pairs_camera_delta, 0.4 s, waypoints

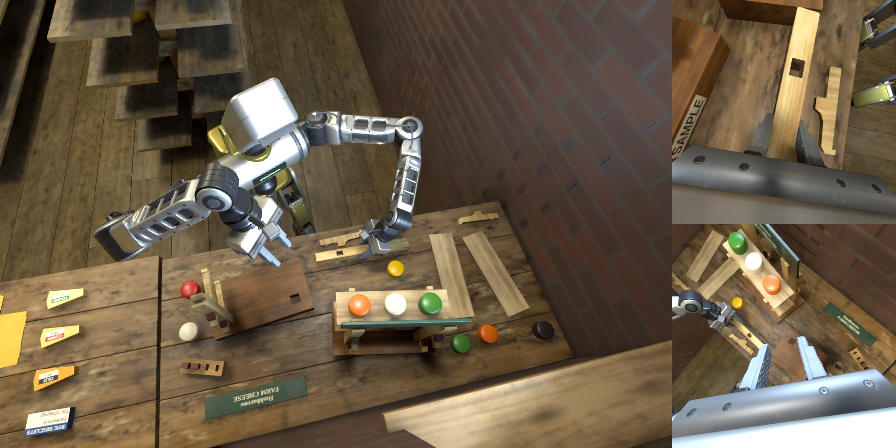R -120 59 695, 36 57 74, -42 81 -41, 38. L 85 92 1119, -49 50 71, -20 -86 47, 30. Base. Camera 1119, 4 -43 -90

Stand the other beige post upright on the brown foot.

R: position x=+0 y=+0 z=+0 | L: position x=-51 y=-6 z=-74 rotation rx=-20.0 ry=+18.9 rz=+9.3 grip=-10 | base forward=+0 left=+0 turn_left=+0.0
